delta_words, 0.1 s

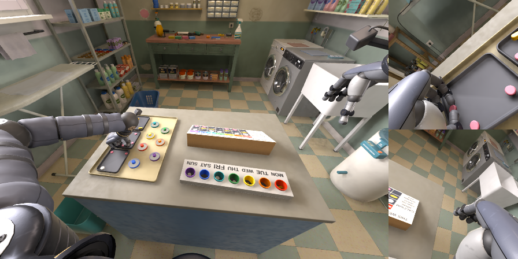R 385 215 328, 0 100 0, 34 0 94, 96, tips 15 -12 123, 21 106 124, 4 106 125, -13 107 122, -28 104 102. L -360 550 477, 0 100 0, 98 0 -18, 1, tips 18 -34 106, 19 -58 107, 7 -43 66, -9 -40 59, -21 -40 54. Base. Head 20 42. Camera 554, 0 67 74, 100 0 0

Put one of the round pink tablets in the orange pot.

R away 1 L up 7 tipaway 0 close 1t501497499i500503498m500500499r500500499l500500499 B500500500
